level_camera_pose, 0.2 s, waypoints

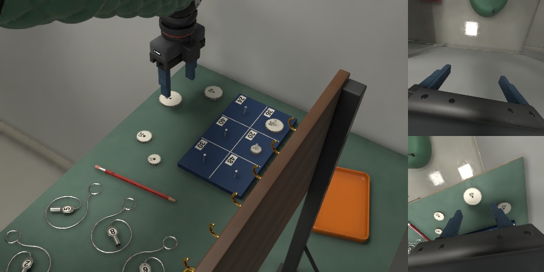R -30 654 754, 0 100 -1, 65 0 76, 64. L -472 431 1076, 0 100 0, -76 0 65, 110. Camera 1564, 3 73 68, 100 -4 0
R493663439500600499565500576064 L382608519500600500424500565110

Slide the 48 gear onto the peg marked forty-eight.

R489670440500600500565500576064
